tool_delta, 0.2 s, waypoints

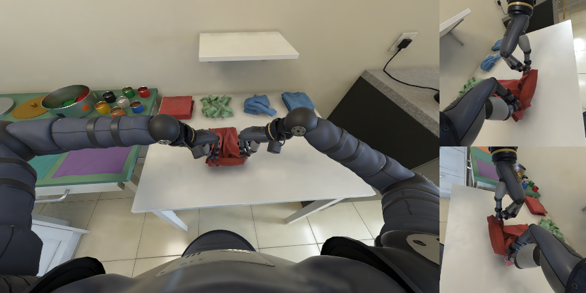R 90 445 302, -10 99 -10, -80 -2 60, 0, tips 15 38 125, 21 51 126, 4 50 127, -13 47 121, -27 49 109. L -27 446 293, 11 99 -9, -71 2 -70, 0, tips 13 -45 124, 22 -53 126, 4 -55 124, -13 -48 121, -28 -50 109. Base. Camera 562, 0 80 60, 100 0 0

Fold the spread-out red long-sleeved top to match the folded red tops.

R488511492503505501500t506540478i498478489m501486492l500500500 L488489491496504499500t506466479i496524488m501508496r500499500l500499500 B500500500
